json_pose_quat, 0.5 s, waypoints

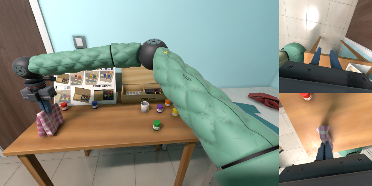R 697 302 915, 0 0 -100, -17 -99 0, 4. L 741 564 963, 0 1 -100, 98 -19 0, 29. Base. Camera 151 -15 1244, 86 -22 -45, -24 -97 1
{"right": {"position": [0.697, 0.302, 0.915], "rotation": [0.001, 0.996, -0.085, 0.002], "gripper": 0.004}, "left": {"position": [0.741, 0.564, 0.963], "rotation": [0.003, -0.772, -0.635, -0.001], "gripper": 0.029}, "base": [0.000, 0.000, 0.000]}

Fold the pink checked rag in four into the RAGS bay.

{"right": {"position": [0.717, 0.233, 0.987], "rotation": [-0.010, 0.997, -0.080, 0.000], "gripper": 0.005}, "left": {"position": [0.741, 0.563, 0.963]}, "base": [0.000, 0.000, -0.001]}
